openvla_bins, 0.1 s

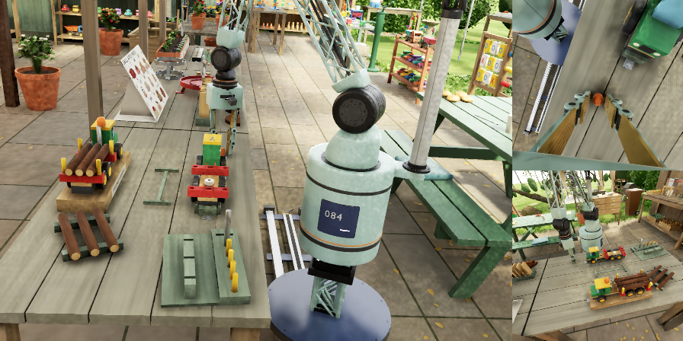R -128 -86 1780, -7 91 40, -95 6 -31, 40. Base. Camera 667, 7 -91 -40

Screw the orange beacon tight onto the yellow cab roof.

128 128 128 128 128 128 0 128 128 128
